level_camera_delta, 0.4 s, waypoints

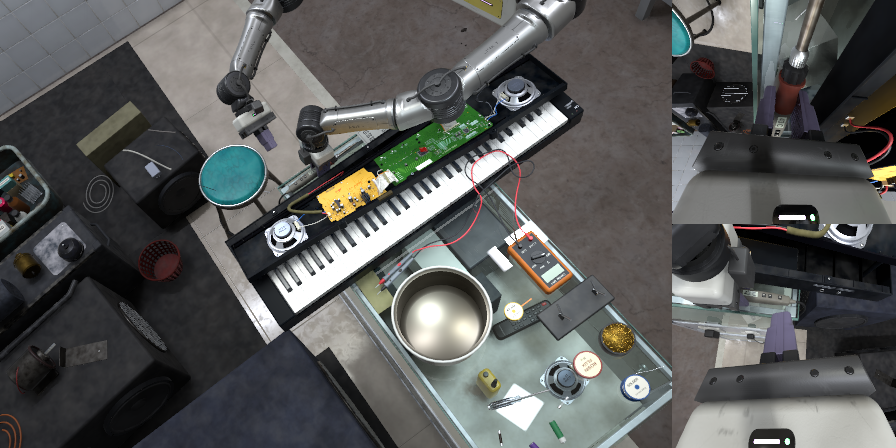R -398 1361 848, 45 56 -69, -68 -29 -68, 0. L -281 1457 825, -6 99 -15, 58 -9 -81, 22. Base. Camera 1476, -15 90 40, 99 16 0

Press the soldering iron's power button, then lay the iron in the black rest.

R488485520500500500541 L502448508500500500478 B500500500
